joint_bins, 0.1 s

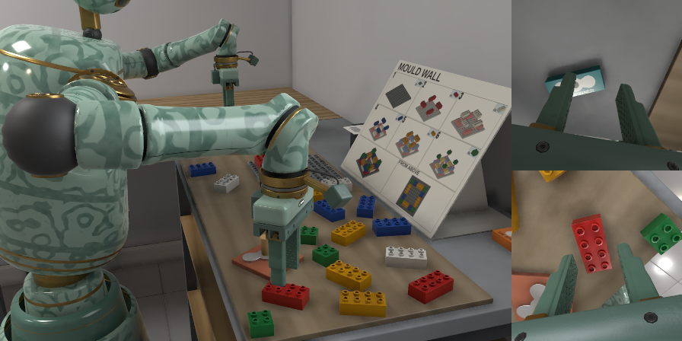R joints 83 112 -72 117 127 -101 84, 326 -539 67, -1 -1 -100, -72 -70 1, 42. L joints 93 55 -63 109 140 -137 -85, 509 283 111, 0 -1 -100, -14 -99 1, 41. Torso joints 186. Base. Camera 63 -1149 459, 32 88 -34, 93 -35 -3

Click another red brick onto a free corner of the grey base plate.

128 127 123 128 123 135 123 96 128 128 128 128 128 128 128 96 128 128 128 128
